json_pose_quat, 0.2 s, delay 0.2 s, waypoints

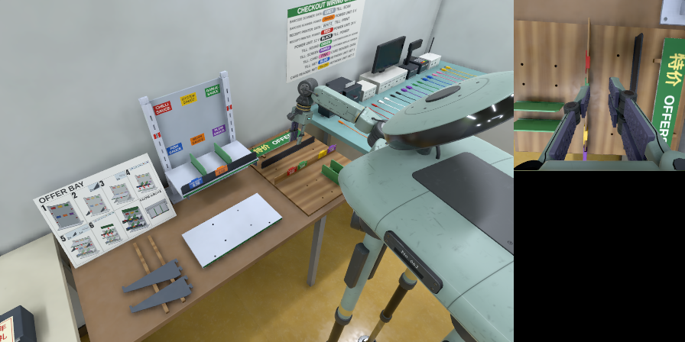R 785 -60 194, -4 21 -98, 97 25 1, 27. Base. Camera -163 526 983, 69 -28 -66, -41 -91 -5
{"arm": {"position": [0.785, -0.060, 0.194], "rotation": [0.081, -0.608, -0.787, -0.068], "gripper": 0.027}, "base": [0.000, 0.000, 0.000]}

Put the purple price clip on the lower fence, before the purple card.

{"arm": {"position": [0.794, -0.179, 0.144], "rotation": [0.100, -0.621, -0.773, -0.083]}}
